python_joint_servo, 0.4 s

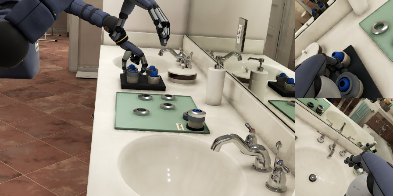R joints 86 88 -40 119 -92 102 -141, 390 -420 335, 0 0 -100, 98 -20 0, 96, tips 15 -12 123, 21 106 124, 4 106 125, -13 107 122, -28 104 102. L joints 106 73 -119 118 58 -50 54, 513 316 69, 0 0 -100, -100 8 0, 50, tips 14 -12 125, 23 -77 126, 6 -78 125, -10 -43 56, -22 -42 51. Torso joints 712. Base. Camera 202 -1426 497, 20 93 -29, 98 -19 8
right.servo_j([1.498, 1.540, -0.704, 2.085, -1.611, 1.782, -2.460])
right.gripper.move(0.096)
right.move_thumb(0.015, -0.012, 0.123)
right.move_index(0.021, 0.106, 0.124)
right.move_middle(0.004, 0.106, 0.125)
right.move_ring(-0.013, 0.107, 0.122)
right.move_little(-0.028, 0.104, 0.102)
left.servo_j([1.854, 1.271, -2.077, 2.060, 1.011, -0.874, 0.935])
left.gripper.move(0.050)
left.move_thumb(0.014, -0.012, 0.125)
left.move_index(0.023, -0.077, 0.126)
left.move_middle(0.006, -0.078, 0.125)
left.move_ring(-0.010, -0.043, 0.056)
left.move_little(-0.022, -0.042, 0.051)
torso.move(0.712)
base.move(0.000, 0.000, 0.000)

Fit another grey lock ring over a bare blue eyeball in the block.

right.servo_j([1.499, 1.536, -0.703, 2.084, -1.614, 1.785, -2.459])
left.servo_j([1.836, 1.289, -2.059, 1.876, 1.654, -0.692, -0.136])
left.gripper.move(0.035)
left.move_thumb(0.015, -0.030, 0.123)
left.move_index(0.023, -0.068, 0.124)
left.move_middle(0.006, -0.069, 0.124)
left.move_little(-0.021, -0.041, 0.051)
